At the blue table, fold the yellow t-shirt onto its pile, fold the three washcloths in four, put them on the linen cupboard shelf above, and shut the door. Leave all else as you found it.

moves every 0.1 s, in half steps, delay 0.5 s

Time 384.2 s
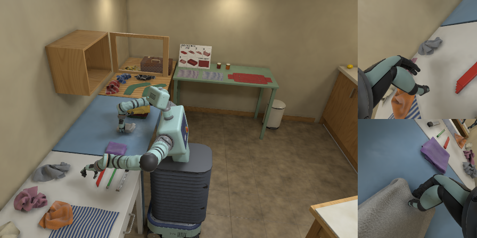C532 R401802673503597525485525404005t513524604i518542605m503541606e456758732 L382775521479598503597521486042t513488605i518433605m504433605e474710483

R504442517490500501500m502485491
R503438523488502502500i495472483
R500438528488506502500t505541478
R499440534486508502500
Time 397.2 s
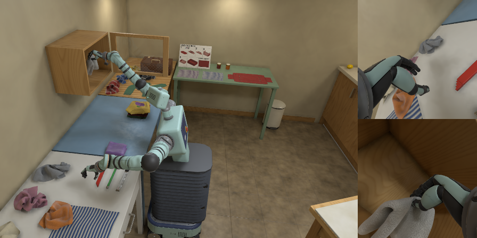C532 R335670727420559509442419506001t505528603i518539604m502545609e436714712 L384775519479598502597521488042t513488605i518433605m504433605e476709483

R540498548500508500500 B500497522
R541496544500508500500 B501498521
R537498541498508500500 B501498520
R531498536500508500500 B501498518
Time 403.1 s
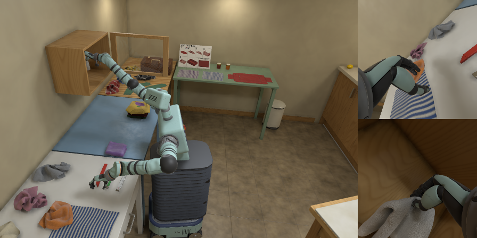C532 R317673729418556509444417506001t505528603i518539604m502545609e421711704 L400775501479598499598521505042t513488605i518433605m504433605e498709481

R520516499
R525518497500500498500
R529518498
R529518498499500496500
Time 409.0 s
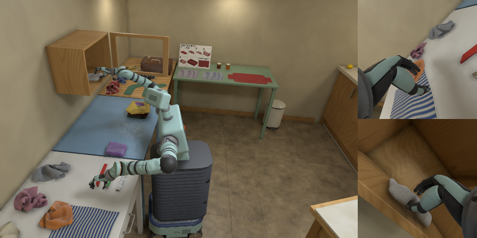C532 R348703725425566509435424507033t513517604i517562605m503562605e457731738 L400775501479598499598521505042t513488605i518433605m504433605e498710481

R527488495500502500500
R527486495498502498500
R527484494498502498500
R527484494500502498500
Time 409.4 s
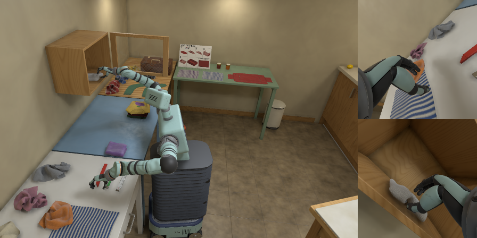C532 R353702725425565509435424507033t513517604i517562605m503562605e461731739 L400775501479598499598521505042t513488605i518433605m504433605e498710481

R525482495
R521482495500502500500
R517486496
R510490497500502500500
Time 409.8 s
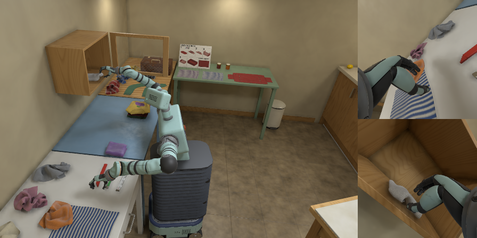C532 R359700724425566510435425509033t513517604i517562605m503562605e462733740 L400775501479598499598521505042t513488605i518433605m504433605e498710481

R506494499
hold
hold
hold
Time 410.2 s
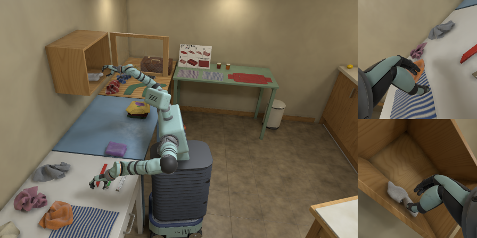C532 R364697723426566511434425510033t513517604i517562605m503562605e463733740 L400775501479598499598521505042t513488605i518433605m504433605e498710481

R506498503 B500500502
R509496505500502500500 B500499504
R515496510 B500498507
R518498517500504500500 B499498509
R519498521500506500500 B499497512
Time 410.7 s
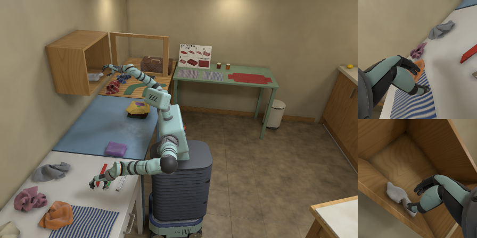C532 R365696722426567511434425510033t513517604i517562605m503562605e463732740 L400775501479598499598521505042t513488605i518433605m504433605e498710481

R525496522500506500500 B499497514
R527498524500506500500 B499496516
R529498528500508500500 B499496518
R532496531500508500500 B499496520
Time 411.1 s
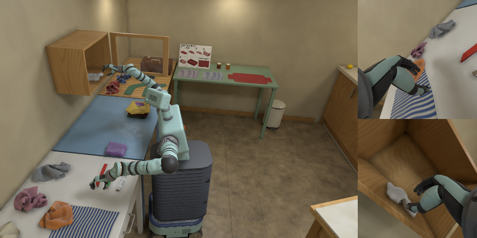C532 R365696722426567511434425510033t513517604i517562605m503562605e462734740 L401776500479598498598521506042t513488605i518433605m504433605e499710482

R534496533500508500500 B499495521
R536496533500510500500 B499495522
R536498535500510498500 B499495522
R536498535500510498500 B499495523
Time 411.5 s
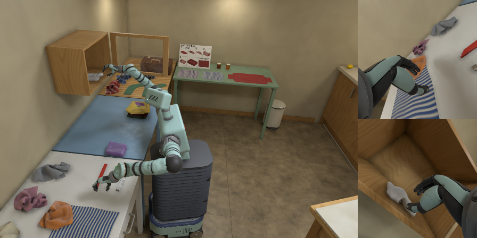C532 R365696722426566511434425510033t513517604i517562605m503562605e457738740 L407775497479598498597521510042t513488605i518433605m504433605e505710482

R536496533500510500500 B499495523
R534498533500508500500 B499495522
R532498532500508500500 B499495521
R532496531500508500500 B499495520
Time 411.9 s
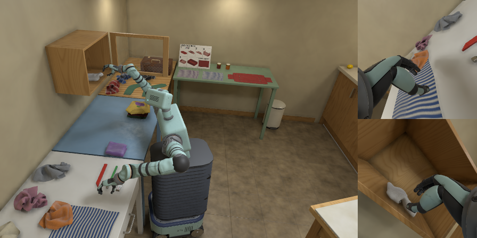C532 R365696722426566511434425510033t513517604i517562605m503562605e450744739 L414775492479598496596521516042t513488605i518433605m504433605e514710484

R531496528502508500500 B499496519
R527498526500508500500 B499496517
R523496521500508500500 B499496515
R522496519 B500497513
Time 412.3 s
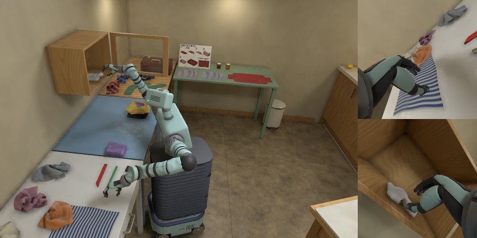C532 R365696722426567511434426510033t513517604i517562605m503562605e443748737 L423775488480598495595521523042t513488605i518433605m504433605e523710487

R518498517500504500500 B500498510
R513496512 B500498508
R509496507 B500499505
R506498503500502500500
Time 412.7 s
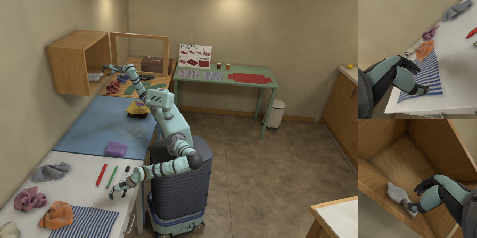C532 R365696722426567511434425510033t513517604i517562605m503562605e438751735 L431775485480598494594521529042t513488605i518433605m504433605e530710489

hold
hold
R502496500
hold
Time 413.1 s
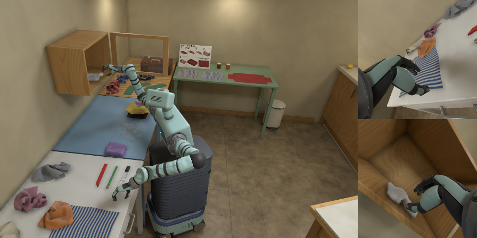C532 R364696722426566511434425510033t513517604i517562605m503562605e434752734 L435776483480598493593521532042t513488605i518433605m504433605e534710491

hold
R501496494500502500500t500496500i500504500m500504500
R500496484500504500500
R500498472500508498500
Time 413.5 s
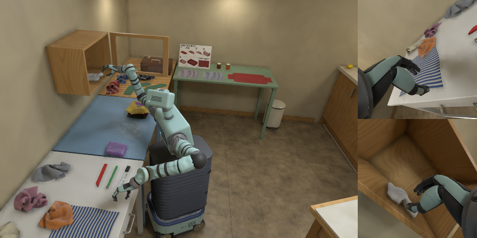C532 R364696722426567511434425510033t513517604i517562605m503562605e434752734 L435775483480598493592521532042t513488605i518433605m504433605e534710491

R497498461498514498500
R494496455498516498500
R494496455500516498500
R493496461500518498500
R494496467498518498500
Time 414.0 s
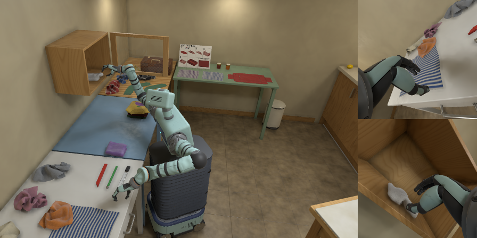C532 R364696720426567512434425511038t513514604i517565605m503565605e434751734 L435775483480598493592521532042t513488605i518433605m504433605e534710491

R494498473499518496500
R493498477499518496500
R494498483498518498500
R496498487498518498500
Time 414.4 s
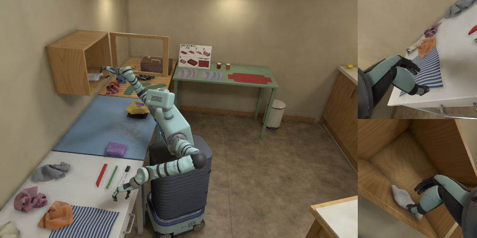C532 R362696711430568520435427519040t513513604i517566605m503566605e434743734 L435775483480598493592521532042t513488605i518433605m504433605e534710491

R493498491498518498500
R492500497499518496500
R487506506499518496500
R482514514498516498500
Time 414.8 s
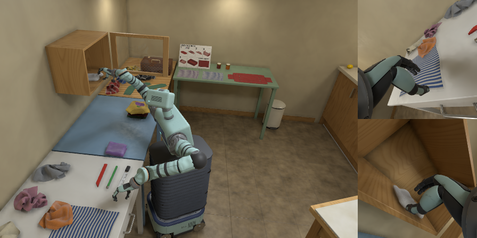C532 R360696705435570530436429529040t513513604i517566605m503566605e435731733 L435775483480598493592521532042t513488605i518433605m504433605e534710491

R477522519498514498500
R475524523498512498500
R481518520498508498500
R490510513498504498500
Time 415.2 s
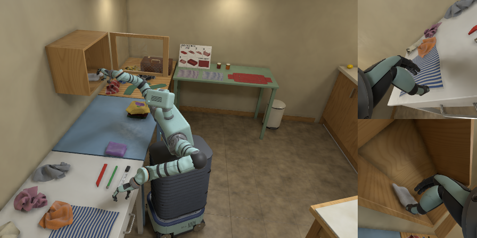C532 R358697703442572538440430539040t513513604i517566605m503566605e435720731 L435775483480598493592521532042t513488605i518433605m504433605e534710491

R499502506498502500500
R502498502
hold
hold
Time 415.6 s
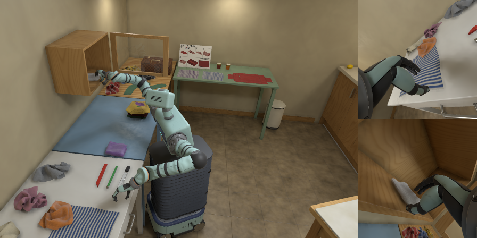C532 R353702707448574543443432547040t513513604i517566605m503566605e435717729 L435775483480598493592521532042t513488605i518433605m504433605e534710491

R499498504
R495498507
R490498513
R486498514
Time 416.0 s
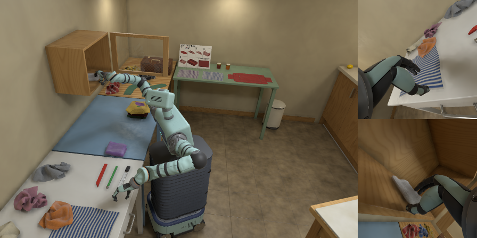C532 R352704709449575543444433549040t513513604i517566605m503566605e434717729 L435775483480598493592521532042t513488605i518433605m504433605e535710491

R486500516
R488500515
R490498513502500502500
R493498509
R497498506500500500500
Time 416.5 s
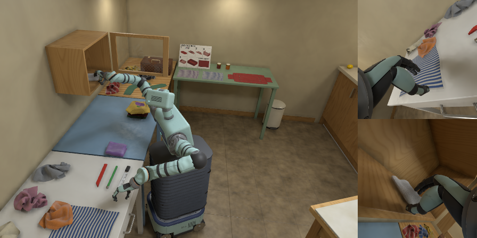C532 R350704710449575543443433549040t513513604i517566605m503566605e434717729 L435775483480598493592521532042t513488605i518433605m504433605e534710491

R500498502
hold
hold
Rt500503500i500497500m500497500
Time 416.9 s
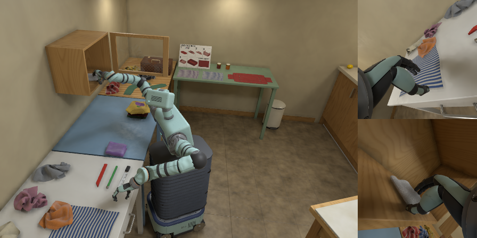C532 R347704713449574544444433548040t513513604i517566605m503566605e434717729 L435775483480598493592521532042t513488605i518433605m504433605e534710491

Rt500506500i500495500m500495500
Ri500495500m500495500
Rt500504500i500495500m500495500
Rt500504500i500495500m500495500
Ri500495500m500495500
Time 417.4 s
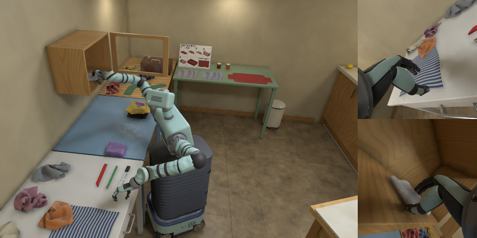C532 R346704714449574544444433548040t513513604i517566605m503566605e434717729 L435775483480598493592521532042t513488605i518433605m504433605e535710491

Rt500504500i500494500m500494500
Rt500504500i500494500m500494500
Rt500504500i500494500m500494500
Rt500504500i500494500m500494500
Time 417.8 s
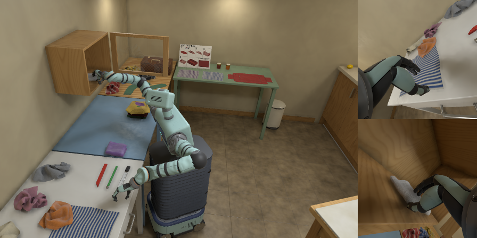C532 R346704714449574544444433548028t513519604i517559605m503560605e434717729 L435775483480598493592521532042t513488605i518433605m504433605e535710491

Rt500504500i500494500m500494500
Rt500505500i500494500m500494500
Rt500505500i500494499m500493499
Rt500505500i500493499m500493499
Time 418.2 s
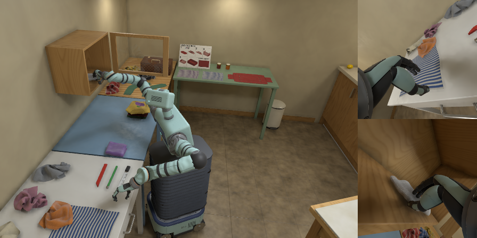C532 R346704714449574544444433548017t513523604i517552606m503553606e434717729 L435775483480598493592521532042t513488605i518433605m504433605e534710491

Rt500506500i500494499m500493499
Rt500507499m501494499
Rt500507498m501497499
Rt501516495i499491496m501495497
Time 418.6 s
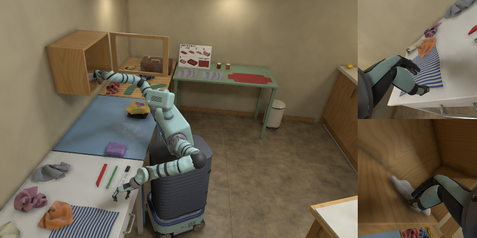C532 R346704714449574544444433548006t513527605i517546606m503546606e434717729 L435775483480598493592521532042t513488605i518433605m504433605e534710491

Rt502523491i498486494m501493496
Rt502526490i498484493m500492496
hold
R502498502
